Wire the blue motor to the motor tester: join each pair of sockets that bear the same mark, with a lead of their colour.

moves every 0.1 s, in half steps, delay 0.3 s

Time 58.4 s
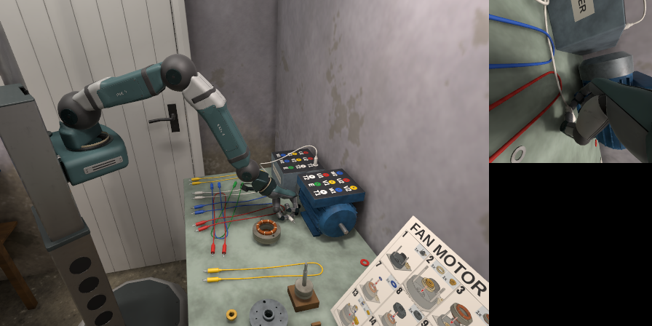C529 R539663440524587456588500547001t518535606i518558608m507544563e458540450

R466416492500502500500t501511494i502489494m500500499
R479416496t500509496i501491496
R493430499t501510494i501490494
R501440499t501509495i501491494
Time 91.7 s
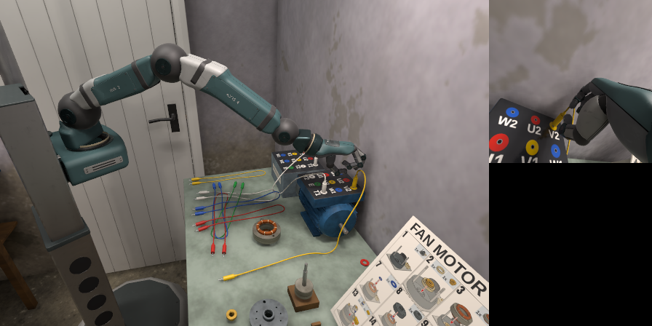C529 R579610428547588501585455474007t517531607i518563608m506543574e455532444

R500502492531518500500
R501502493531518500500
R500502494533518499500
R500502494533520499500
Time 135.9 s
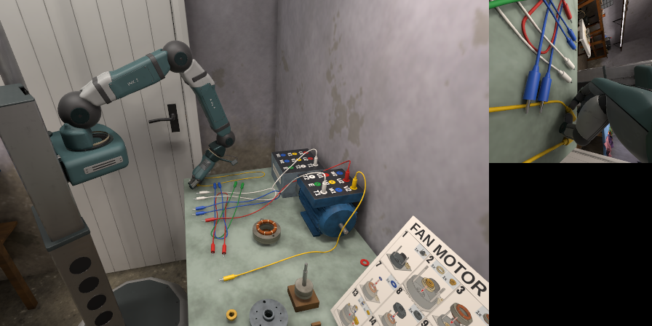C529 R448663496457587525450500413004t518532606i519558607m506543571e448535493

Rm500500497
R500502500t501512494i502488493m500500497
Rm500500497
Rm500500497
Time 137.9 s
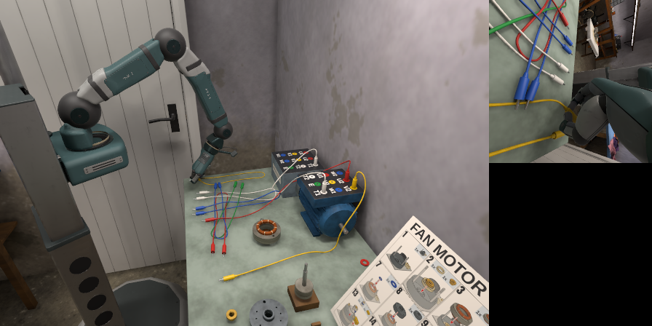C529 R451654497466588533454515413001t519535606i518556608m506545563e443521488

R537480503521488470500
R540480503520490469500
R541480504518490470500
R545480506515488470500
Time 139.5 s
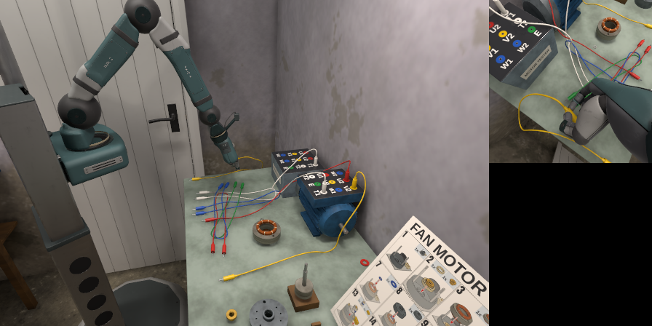C529 R495636502521570568530562427001t519535607i518556608m506546562e433504474

R572476507500490463500
R575478507500490463500t501517489i504484489
R578476507500490463500
R578478507497492463500
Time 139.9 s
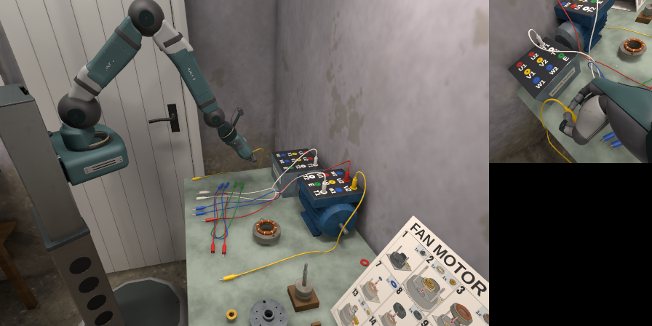C529 R510630504532562572552552432001t520535607i519556608m506546562e437507474

R578480507496492465500
R579484508496492465500
R576488508497494466500
R574490508496496467500
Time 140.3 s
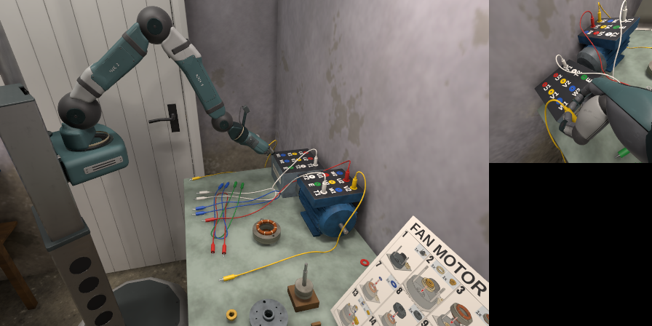C529 R530624506543553573570531436001t520535607i519556608m506546562e442514474

R572490507496496467500
R569492507494496469500
R558494504496498476500
R542494503497498483500
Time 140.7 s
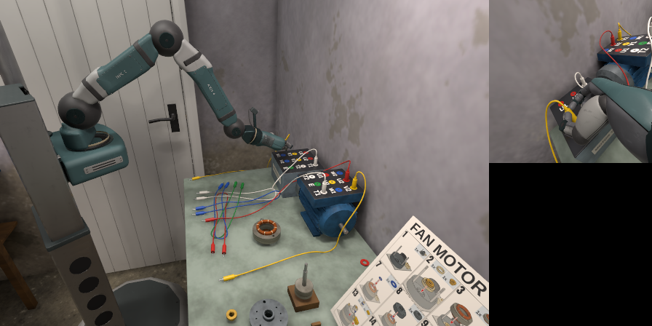C529 R546621508552544574578511439001t520535607i519556608m506546562e449524475

R520496500499500490500t500516491i503486491
R506500497t499511493i502489493
Rt499508495i502492495
hold
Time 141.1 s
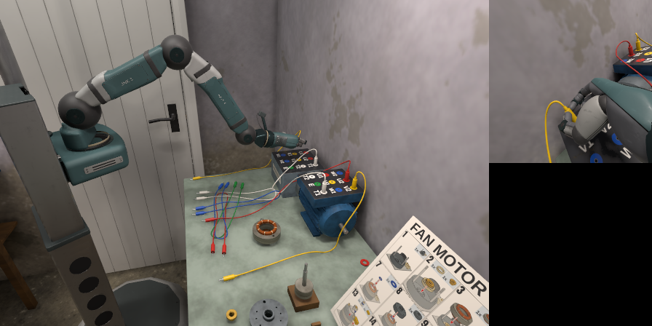C529 R555620509556539573580499440001t520535607i519556608m506546562e453531475

R500500500t501507496
hold
hold
hold
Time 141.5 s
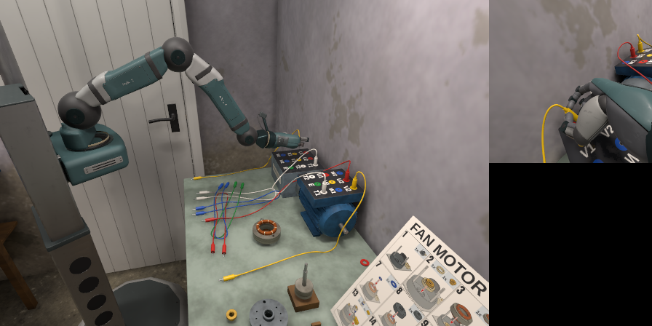C529 R556620509556539573580498440001t517535606i520556608m506546562e453531475

hold
hold
R497504503506500497500
R494510508513502496500
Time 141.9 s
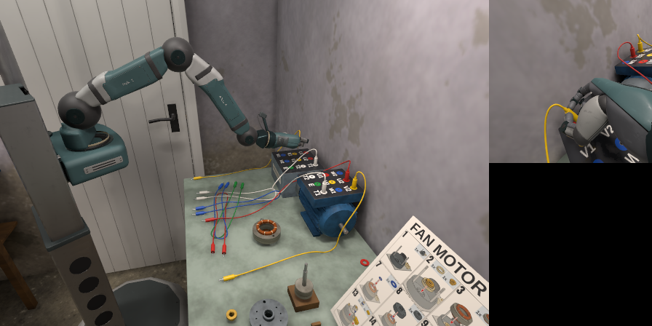C529 R556620509556539573580498440001t517535606i520556608m506546562e453531475

R490518513520502494500
R489522514523502494500
R492522511516502496500
R497522506508500497500t502508497
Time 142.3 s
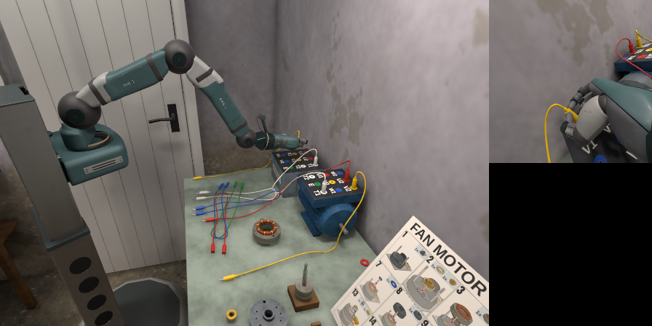C529 R555622510558531575579502439001t517535606i520556608m506546562e454534476

R499522501
R500518500
R500514500
R500508500
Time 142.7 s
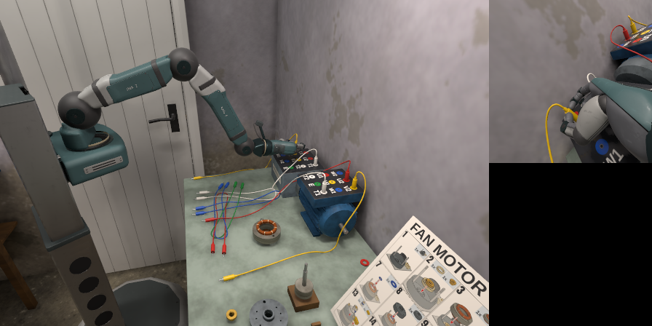C529 R554627512559523577579505438001t517535606i520556608m506546562e456540478

R500504500
hold
Rt502508497
Rt502509496i501490494
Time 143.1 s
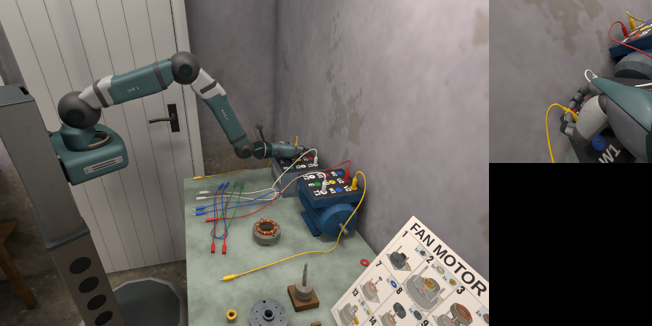C529 R554628512559523577579504438001t518535606i520556608m506546562e456542478

Rt502513494i501487492
R497502497t502513493i502487491
R496502496
R496504493t502511494i501488492
R496506493t502513493i503486491
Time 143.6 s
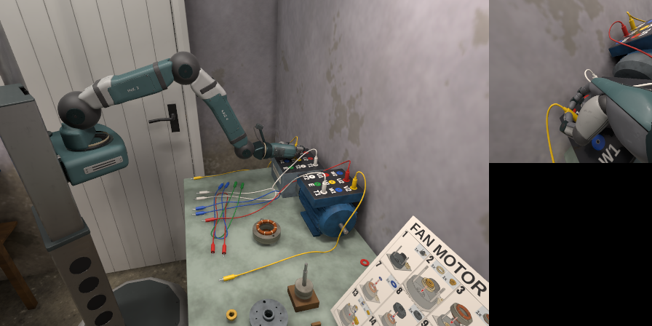C529 R553628512559523577579504438001t518535606i520556608m506546562e456542478

R494508494501500501500t502516492i504484489
R496510496t502518490i504483487
R497514497t502520488i504481485
R499518499499500501500t502521486i505479483
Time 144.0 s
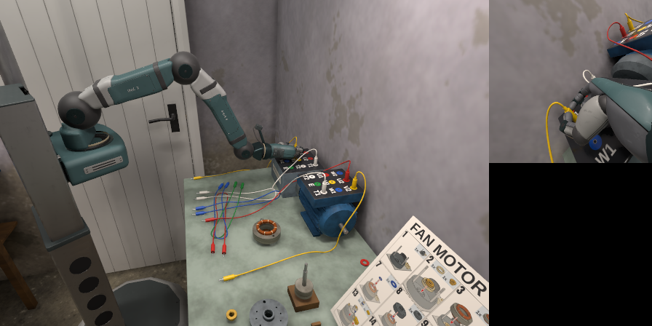C529 R553629511560523577578505438001t519535606i519556609m506546562e457542477

R497520500
R497520500
hold
hold
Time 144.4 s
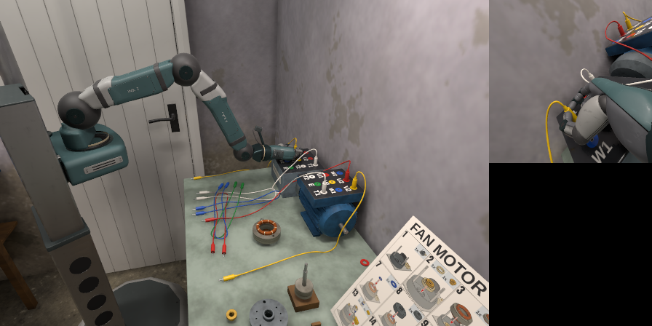C529 R553630511560523577578504438000t520535606i519556609m506546562e457543477

hold
hold
R499514499
R499516499
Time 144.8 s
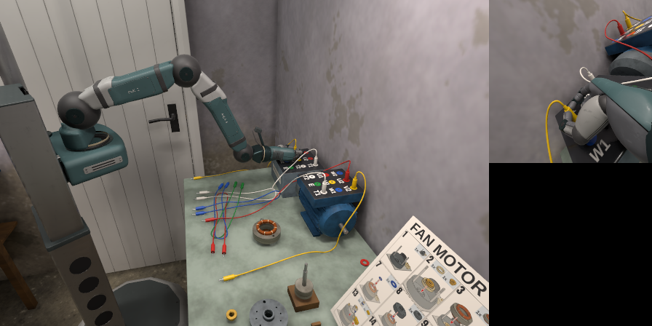C529 R553631511560523577578504438000t520536606i519556609m506546562e457544477

hold
R497518500
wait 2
R503502500500500500500
Rt501520488
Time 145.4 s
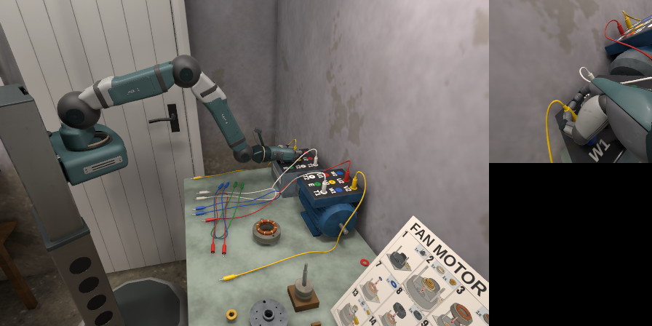C529 R553631511560523577578504438000t520536606i519556609m506546562e457544477

hold
hold
R500500500
hold
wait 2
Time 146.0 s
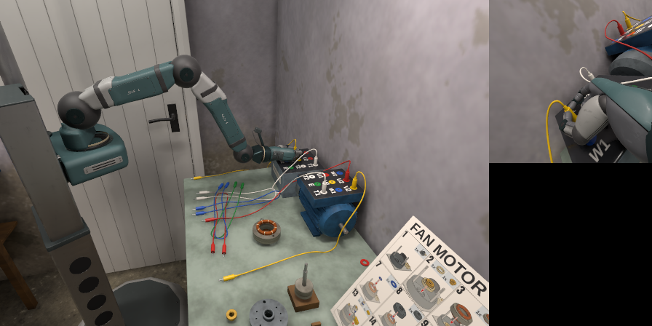C529 R553631511560523577578504438000t520536606i519556609m506546562e457544477

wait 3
Rt500520488i505479482
Rt500517491i504482486
R499508499t500507497i501492496
R499516499500500503500t500499500i500501500
R499518499t500497501i500503500
Rt500495501i500505500
Rt498490500i499514499m500500502
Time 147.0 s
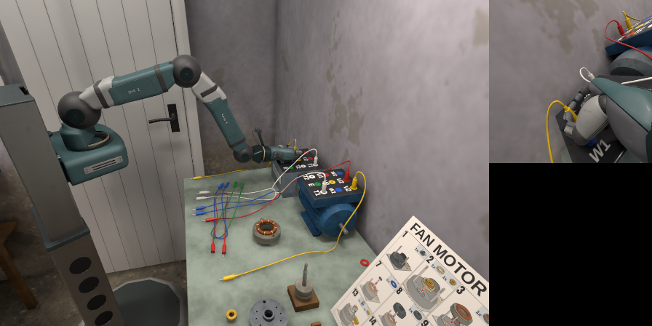C529 R553631510560522577578504438001t520535606i518556609m506546562e457544477

Rt497488500i499511499m500498509
Rt498495500i499506499m500499508
Rt499500500m500500512
Rm500501510
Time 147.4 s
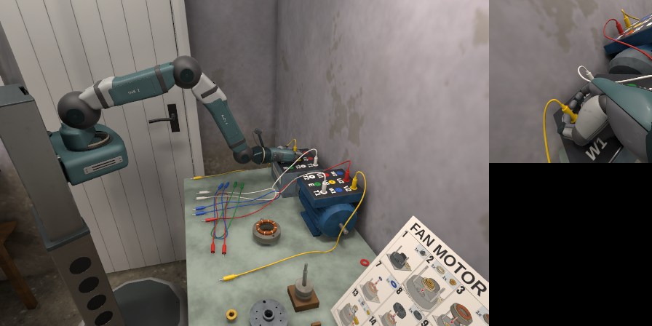C529 R553632510560524577578504438017t518525607i518568608m506544564e457545477

Rm500502510
R499498501m500503507
R496484499m500503506
R486462486501502501500m500503502
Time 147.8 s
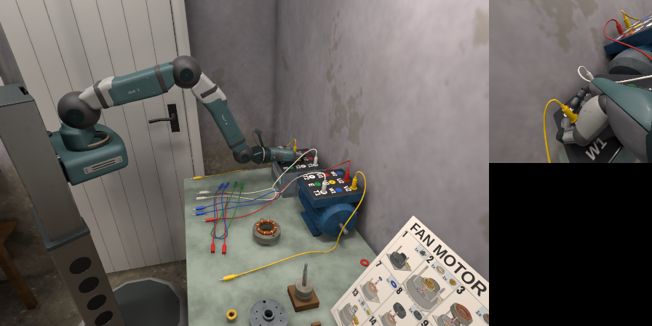C529 R552632510560524577578504438016t517524607i517569608m506542575e457545477

R473444473500504500500m500500497
R453452470490500501500m500499494
R442476476477496503500
R439498490467492504500
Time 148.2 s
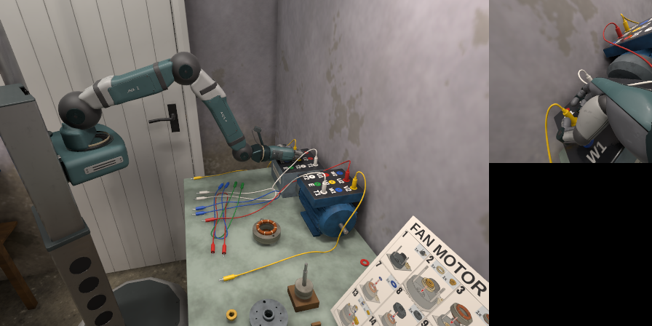C529 R550625507561524576577505437018t517525607i517569608m506545580e455536475

R442512502466488506500
R443516506465486507500
R446518506465486504500
R446518506465484504500
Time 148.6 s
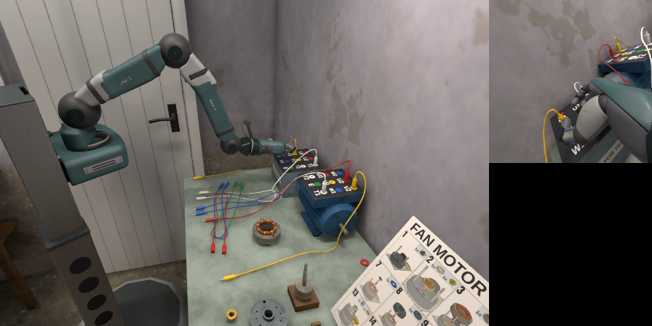C529 R538623503557539572579495439017t517525607i517569608m506544575e451526474

R446518509466484506500
R446516509466484506500
R446518509466482506500
R448518507467482504500
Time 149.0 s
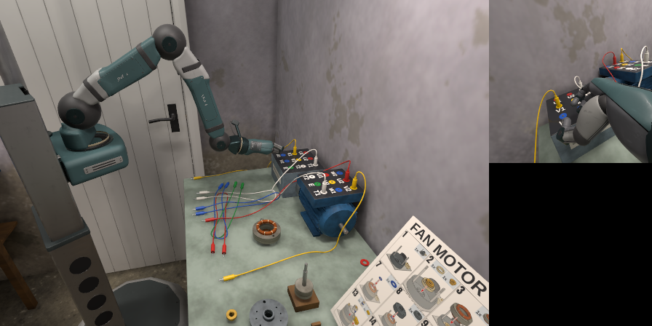C529 R525629504547561564586483453017t517525607i517569608m506544575e447521475

R448518507469480506500
R448518507469480506500
R448518507470478504500
R448518507470478504500
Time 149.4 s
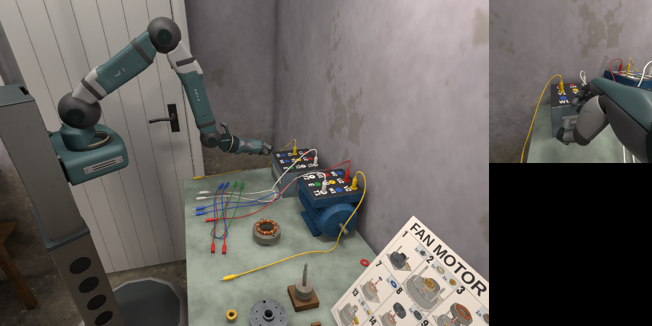C529 R513633504536577553593477470017t517525607i517569608m506544575e444516476

R448518507470476504500
R449518509470476504500
R449520509470476504500
R451518507472476503500
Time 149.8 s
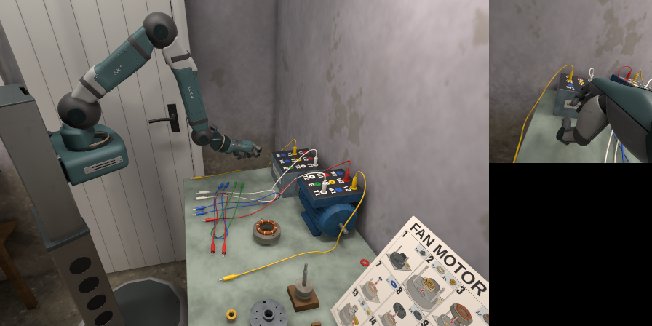C529 R503637505528587541596475488017t517525607i517569608m506544575e441514478

R451518507475474503500
R448518507473474504500
R451518507473474504500
R451518507475472503500
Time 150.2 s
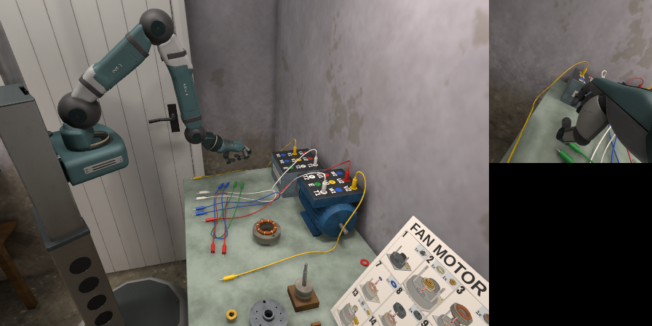C529 R492641506520595526597477511017t517525607i517569608m506544575e439512480

R451520507476472501500
R451518507476472501500
R453518507476470501500
R452518506477470503500
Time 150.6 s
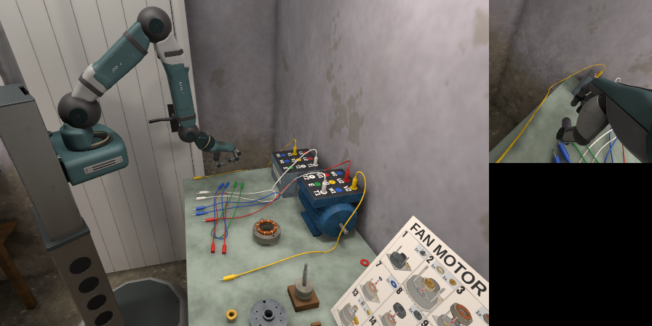C529 R481645506514599510593483534017t517525607i517569608m506544575e437511483

R451518507477470503500
R452518506479470501500
R452518506479468501500
R453518507479468501500
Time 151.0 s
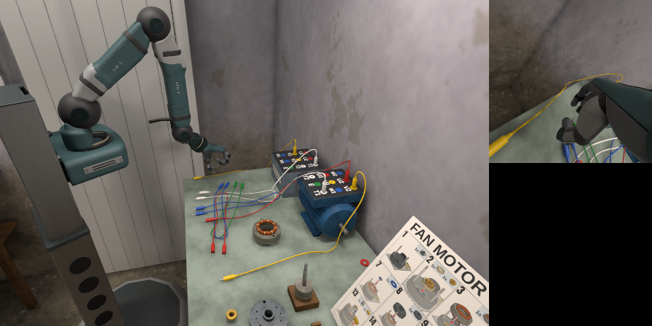C529 R471649507512599496583492555017t517525607i517569608m506544575e435511487

R453518507480468503500
R462516504484474501500
R473510504490482501500
R486506503494490500500
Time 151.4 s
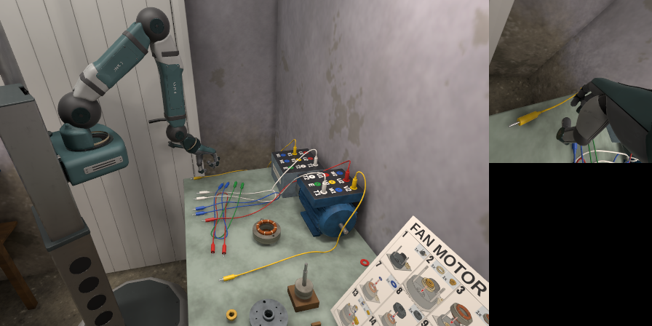C529 R461653507514598483567503574017t517525607i517569608m506544575e434512491

R493502501
hold
hold
R487504501500498500500
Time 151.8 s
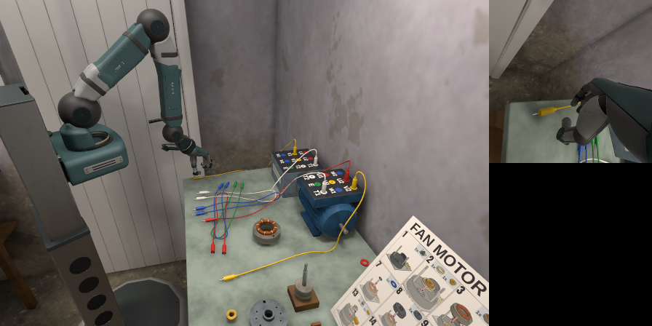C529 R456655508516596478558509581017t517525607i517569608m506544575e433513493

R473512501500494500500
R467524501500494500500
R470532501500494500500
R482528501
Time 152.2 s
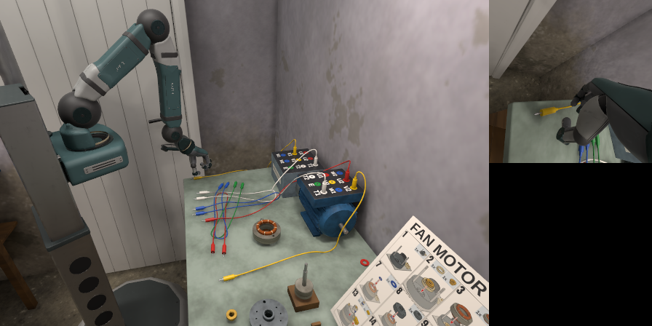C529 R453656508517596478557509582017t517525607i517569608m506544575e433514495

R494518500
R500510500
hold
R499500501
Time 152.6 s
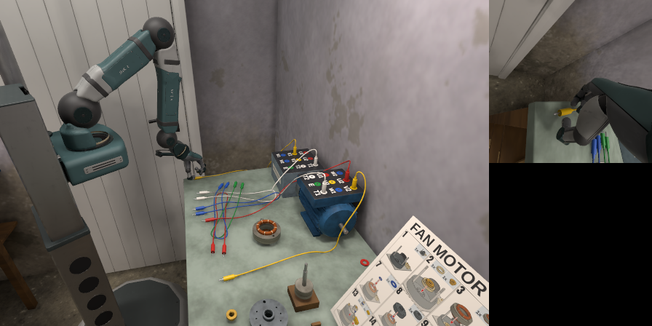C529 R449662508517596479554509583017t517525607i517569608m506544575e436520499

hold
hold
hold
Rt500505500i500495500
hold
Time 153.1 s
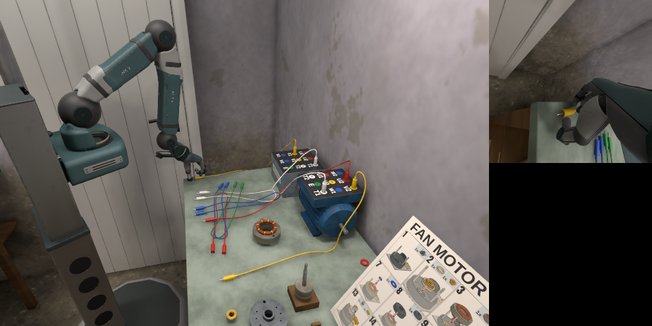C529 R449662508517596479554509583017t517525607i517569608m506544575e436520499

Ri500495500
Ri500495500
Rt500502500i500495500
hold
Rt500503500i500498500
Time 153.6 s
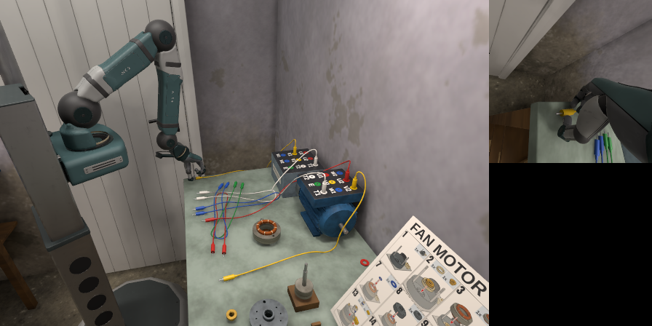C529 R449662508517596479554509583009t517529607i518564608m506544575e436520499

Rt500503500
Rt501500499i501498499m500500499
Ri501497498m500500497
Rt500500499m500500497
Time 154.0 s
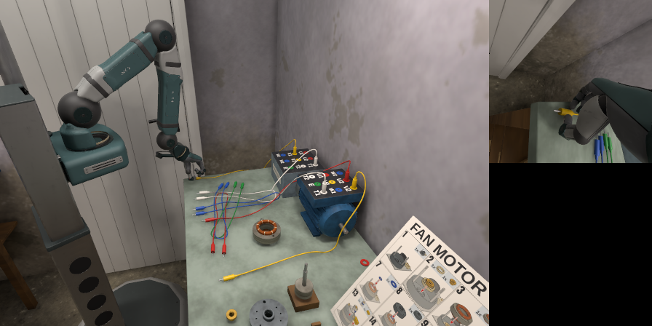C529 R449662508517596479554509583005t517532607i518561608m506544575e436520499

Rt500501499m500500497
R501500499501504501500i500498500m500500497
R503500497504510504500m500500497
R503502497507518507500t500501500
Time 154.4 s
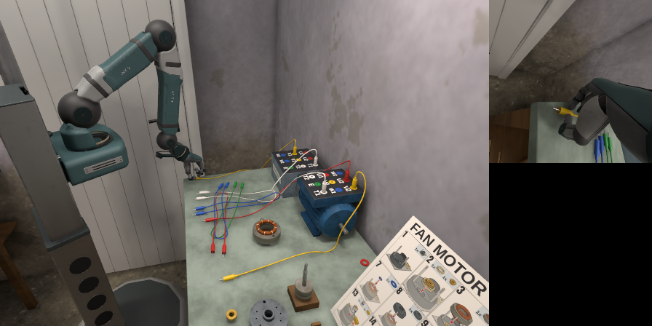C529 R449662508517596479555509583004t518532606i519559607m506544571e436520499

R504504496510526513500
R507504496513532513500t500501500i500499500
R507504496514532511500t500501500i500498500
R506504494514532511500
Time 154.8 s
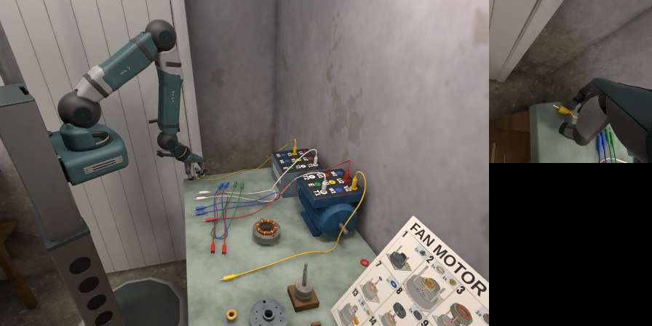C529 R449663508509598482564508576003t518533606i519558607m506544569e436520498

R506502494514532511500t500501500
R507502496516534510500
R507502496517534508500m500500501
R506504494518532507500i500499500
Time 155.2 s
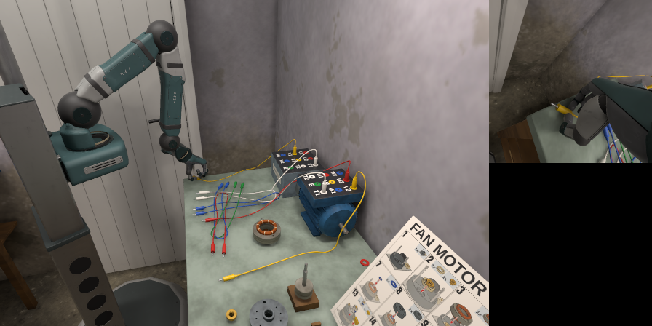C529 R450663507497600492580507560002t518533606i519557607m506544568e438521496

R506504494517532506500m500500502
R506504494517532506500t500499500m500500502
R506504494518530504500m500500502
R506504494520530503500
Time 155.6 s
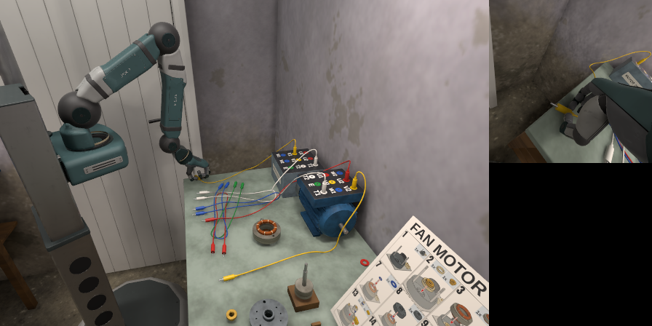C529 R451663507491599506592505539002t518534606i519557607m506543569e440522495

R506502494521530504500m500500501
R506502494523530503500m500500501
R506502494523530500500
R506502494524528499500
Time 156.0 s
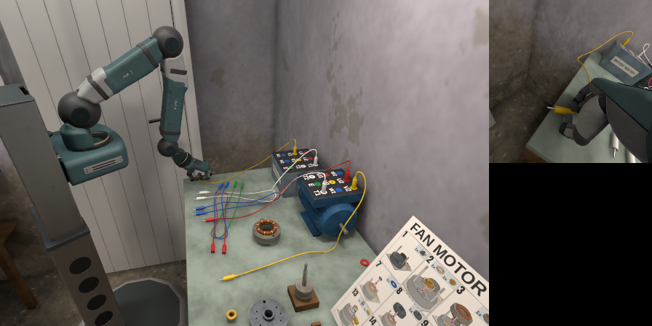C529 R452664507491597523598504518003t518532606i519557608m506543571e443526494

R504502496525528497500
R504502496525526497500m500500501
R503504497527526496500
R501504499528524494500
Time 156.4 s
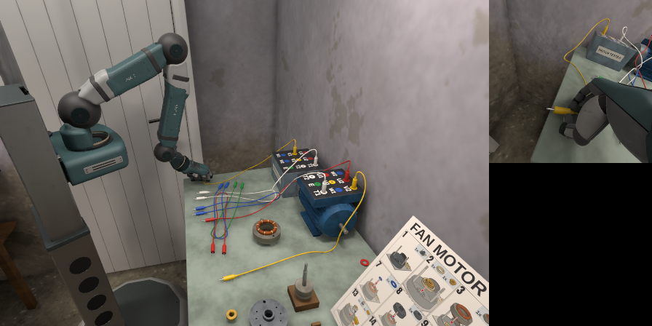C529 R454664506499591541600503497002t518532606i519556607m506543572e446532493

R500504500530522493500i500501500
R500504500528518491500
R500504500521512493500
R500504500513508496500
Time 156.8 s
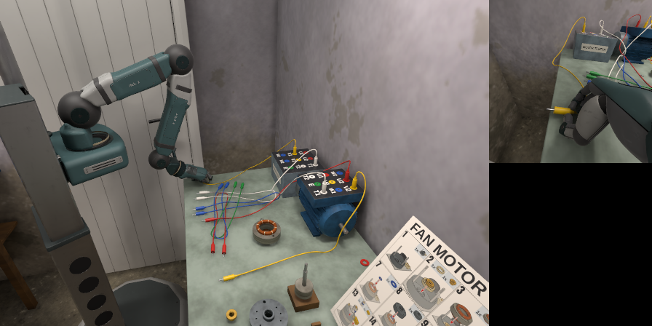C529 R454664507512579560598501478003t518532606i519557607m506543573e450541494

Ri500499500
hold
R499504499500500500500
hold
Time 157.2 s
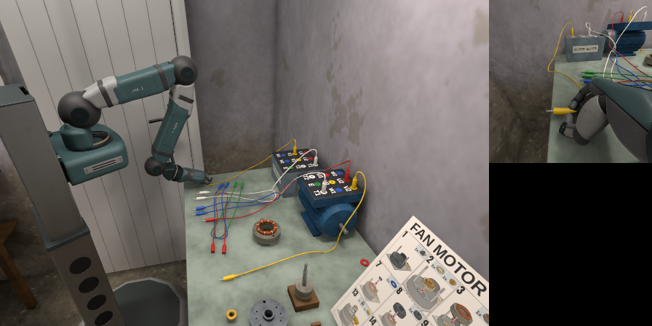C529 R455663507518573566597500474003t518532606i519557608m506543573e452547495

R499504501
Rt500503499i500497499
Rt500508497i501493497m500501498
Rt501512494i502489494m500500497
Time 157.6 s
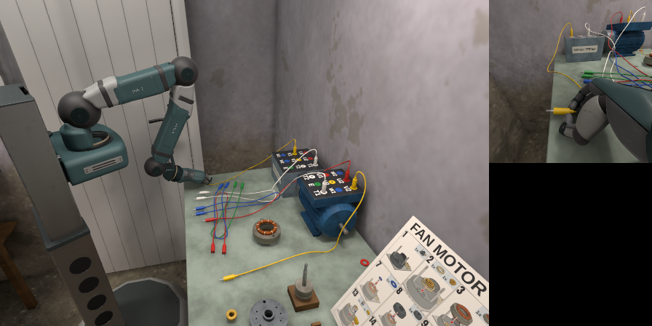C529 R455664507518573565597500474003t518532606i519557608m506543572e452548495

Rt501513494i502488494m500500497
Rm500500497
Rm500500497
Rt502511495i499490495m501500497
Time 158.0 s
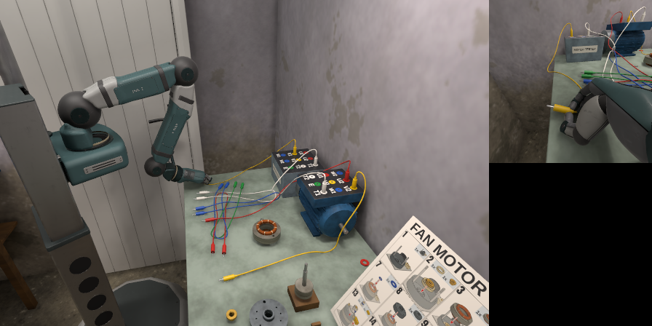C529 R455664506518573566597500474000t518535605i520555607m506543570e452548495

Rm501500497
hold
Rt502511494i500489493m500500497
hold
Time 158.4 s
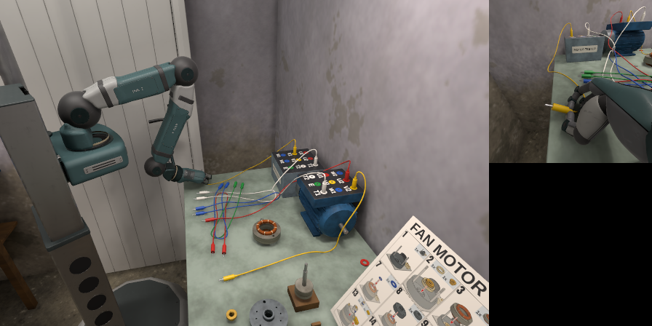C529 R455663507518573566596500474000t517538605i521553607m506544566e452548495

hold
Rm500501498
R501494501t503514492i502486491
R506476500499500499500t503515492
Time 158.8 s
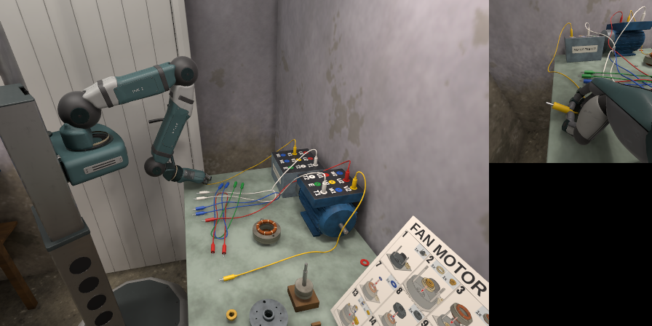C529 R455663507518573566596500474000t516538605i520553607m506544564e452548495

R523458491493500496500
R548444474483500489500i503485491
R569442459475498483500
R578450450472498480500
